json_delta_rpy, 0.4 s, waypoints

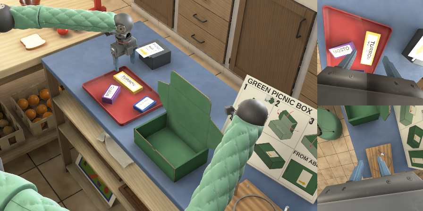R 674 -667 252, 3 15 -99, 99 -17 0, 40. L 904 51 107, 0 0 -100, 99 -12 0, 77. Base. Camera -130 -1064 1260, 55 49 -68, 67 -74 2

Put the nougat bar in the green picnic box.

{"right": {"position": {"x": 0.6, "y": -0.5, "z": -0.7}, "rotation": {"roll": 0.1, "pitch": 0.1, "yaw": 0.0}}, "left": {"position": {"x": -3.6, "y": -17.2, "z": -73.6}, "rotation": {"roll": 0.0, "pitch": 0.1, "yaw": 0.0}}}
